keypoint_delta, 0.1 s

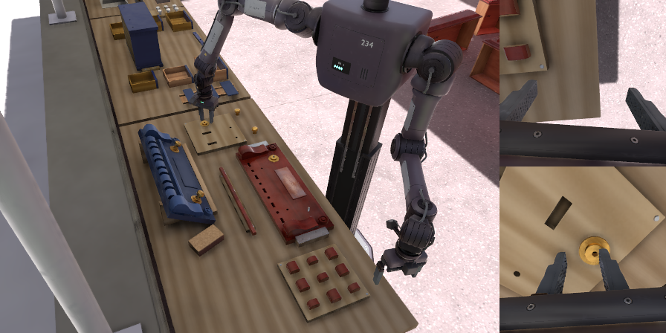R -188 1085 1487, 0 100 -1, -91 1 42, 39. L 444 1038 641, 0 100 0, 98 0 20, 110. Base. Camera 1137, 1 68 73, 100 -1 0

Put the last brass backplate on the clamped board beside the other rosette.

R489502509499501503498500500 L501500500499500500499500500 B500500500
